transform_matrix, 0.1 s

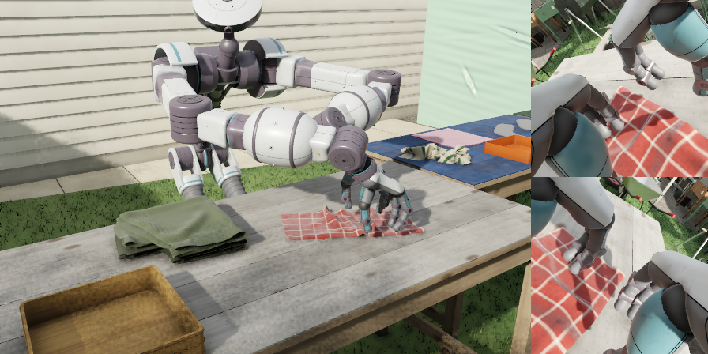R 925 33 854, 1 -1 -100, 22 97 -1, 54, tips 21 21 153, 30 95 154, 6 95 154. L 807 80 856, -1 0 -100, -73 -69 0, 66, tips 21 -15 153, 30 -101 154, 6 -102 154. Base. Camera 1739 -795 1383, -81 48 -33, 51 86 -2
right matrix: -0.975 0.224 0.005 0.925 0.224 0.975 -0.008 0.033 -0.007 -0.007 -1.000 0.854; gripper: 0.054; thumb: 0.021 0.021 0.153; index: 0.030 0.095 0.154; middle: 0.006 0.095 0.154
left matrix: 0.687 -0.727 -0.007 0.807 -0.727 -0.687 0.003 0.080 -0.007 0.003 -1.000 0.856; gripper: 0.066; thumb: 0.021 -0.015 0.153; index: 0.030 -0.101 0.154; middle: 0.006 -0.102 0.154
base: 0.000 0.000 0.000

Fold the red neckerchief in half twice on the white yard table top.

right matrix: -0.976 0.215 0.005 0.926 0.215 0.976 -0.008 0.045 -0.007 -0.007 -1.000 0.854; gripper: 0.048; thumb: 0.021 0.026 0.153; index: 0.030 0.091 0.154; middle: 0.006 0.091 0.154
left matrix: 0.693 -0.721 -0.007 0.808 -0.721 -0.693 0.003 0.094 -0.007 0.003 -1.000 0.856; gripper: 0.059; thumb: 0.021 -0.021 0.153; index: 0.030 -0.096 0.154; middle: 0.006 -0.098 0.154
